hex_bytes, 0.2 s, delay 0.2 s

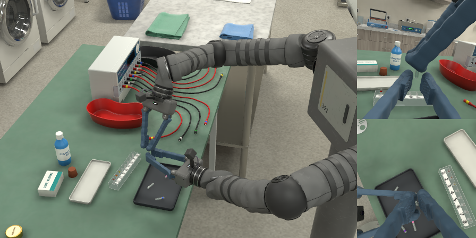R -111 966 1162, -28 86 -41, -83 0 56, 5. L -99 1003 1158, -83 0 56, 56 0 83, 13. Camera 1130, -1 60 80, 100 2 0

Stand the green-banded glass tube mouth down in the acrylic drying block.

7C59638D584C7FC782F2D8418776FA800800800929
